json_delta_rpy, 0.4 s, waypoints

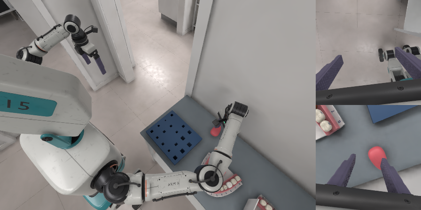R 564 -429 943, 0 1 -100, 66 76 0, 62. L 400 330 1145, 0 0 -100, 0 -100 0, 128. Base. Camera 131 -388 1786, 37 35 -86, 62 -78 -5

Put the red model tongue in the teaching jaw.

{"right": {"position": {"x": 19.3, "y": 15.1, "z": -4.6}, "rotation": {"roll": -0.3, "pitch": -0.4, "yaw": 26.4}}, "left": {"position": {"x": 0.2, "y": 0.2, "z": -0.2}}, "base": {"forward": -0.2, "left": 0.0, "turn_left": 0.0}}
